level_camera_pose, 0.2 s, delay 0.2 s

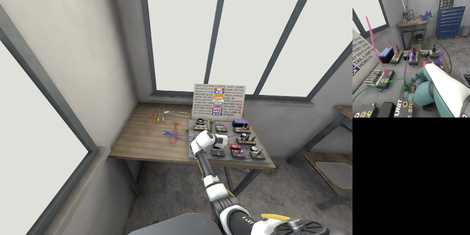R 294 606 525, 16 72 68, 97 0 -23, 9, tips 15 30 125, 15 64 126, 6 43 74, -9 40 66, -21 39 60. Base. Camera 667, 1 64 77, 100 -1 0
R573651381516572568597500477009t500500500i500500500m500500500r500500500l500500500 B500500500

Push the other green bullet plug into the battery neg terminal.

R572639376516572568597500477010l500500499
